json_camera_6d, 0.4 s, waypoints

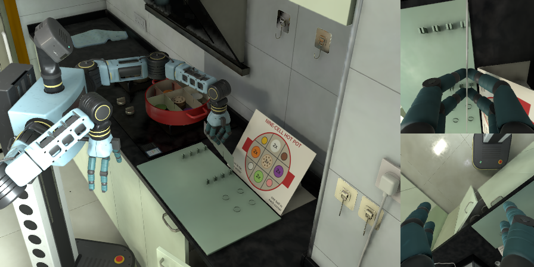R -274 112 1359, 0 82 58, 18 -57 80, 112, tips 19 -66 131, 19 66 131, -19 66 131, -19 -66 131. L 70 22 1845, 0 81 58, 92 -23 32, 0, tips 19 5 129, 19 -6 130, -19 -6 130, -19 5 130. Base. Camera 1213, 0 -82 -58
{"right": {"position": [-0.274, 0.112, 1.359], "rotation": [-0.984, -0.101, 0.144, 0.176, -0.571, 0.802], "gripper": 0.112, "thumb": [0.019, -0.066, 0.131], "index": [0.019, 0.066, 0.131], "middle": [-0.019, 0.066, 0.131], "ring": [-0.019, -0.066, 0.131]}, "left": {"position": [0.070, 0.022, 1.845], "rotation": [-0.399, -0.531, 0.747, 0.917, -0.235, 0.322], "gripper": 0.000, "thumb": [0.019, 0.005, 0.129], "index": [0.019, -0.006, 0.130], "middle": [-0.019, -0.006, 0.130], "ring": [-0.019, 0.005, 0.130]}, "base": [0.000, 0.000, 0.000]}

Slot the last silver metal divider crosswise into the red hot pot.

{"right": {"position": [-0.274, 0.112, 1.359], "rotation": [-0.984, -0.100, 0.144, 0.176, -0.570, 0.802], "gripper": 0.112, "thumb": [0.019, -0.066, 0.131], "index": [0.019, 0.066, 0.131], "middle": [-0.019, 0.066, 0.131], "ring": [-0.019, -0.066, 0.131]}, "left": {"position": [0.046, -0.073, 1.838], "rotation": [-0.517, -0.496, 0.698, 0.856, -0.305, 0.417], "gripper": 0.000, "thumb": [0.019, -0.017, 0.115], "index": [0.019, 0.026, 0.105], "middle": [-0.019, 0.027, 0.105], "ring": [-0.019, -0.026, 0.106]}, "base": [0.000, 0.000, 0.000]}
